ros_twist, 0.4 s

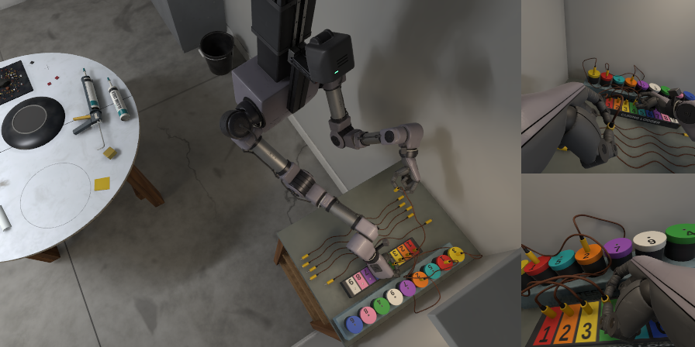R 768 -12 61, 22 71 -67, 91 -40 -12, 0, tips 16 36 108, 22 57 110, 5 45 63, -12 43 56, -28 40 51. L 561 146 206, 8 -71 -70, -96 -23 12, 0, tips 16 -36 109, 22 -56 110, 5 -45 63, -12 -43 56, -28 -40 51. Base. Camera 563 -516 1367, -30 23 -92, 62 79 -1

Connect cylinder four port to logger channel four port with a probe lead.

right_twist: {linear: {x: -0.001, y: 0.000, z: -0.011}, angular: {x: 0.00, y: 0.00, z: 0.00}}
right_gripper: {position: 0.000}
right_thumb: {thumb_x: 0.000, thumb_y: 0.000, thumb_z: 0.000}
right_index: {index_x: 0.000, index_y: 0.000, index_z: 0.000}
right_middle: {middle_x: 0.000, middle_y: 0.000, middle_z: 0.000}
right_ring: {ring_x: 0.000, ring_y: 0.000, ring_z: 0.000}
right_little: {little_x: 0.000, little_y: 0.000, little_z: 0.000}
left_twist: {linear: {x: 0.000, y: 0.000, z: 0.000}, angular: {x: 0.00, y: 0.00, z: 0.00}}
left_gripper: {position: 0.000}
left_thumb: {thumb_x: 0.000, thumb_y: 0.000, thumb_z: 0.000}
left_index: {index_x: 0.000, index_y: 0.000, index_z: 0.000}
left_middle: {middle_x: 0.000, middle_y: 0.000, middle_z: 0.000}
left_ring: {ring_x: 0.000, ring_y: 0.000, ring_z: 0.000}
left_little: {little_x: 0.000, little_y: 0.000, little_z: 0.000}
cmd_vel: {linear: {x: 0.000, y: 0.000}, angular: {z: 0.000}}
